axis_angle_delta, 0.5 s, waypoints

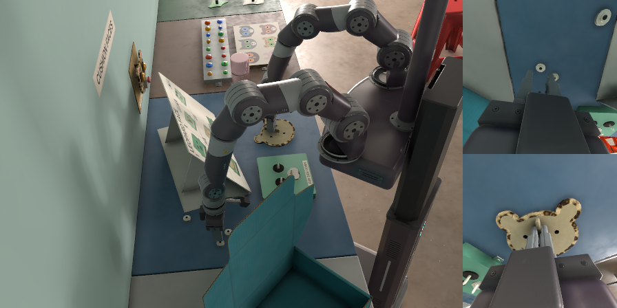R 436 -58 20, 0 0 -100, 23 -97 0, 8. L 305 485 65, 0 0 -100, 49 -87 0, 29. Base. Camera -261 1121 1229, 44 -57 -70, -83 -56 -6

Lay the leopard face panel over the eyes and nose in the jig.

right position: -0.2 0.3 3.3; rotation: 0.00 -0.03 1.00 1.0; gripper: 0.0
left position: 0.0 0.0 0.0
base: 0.0 0.0 0.0
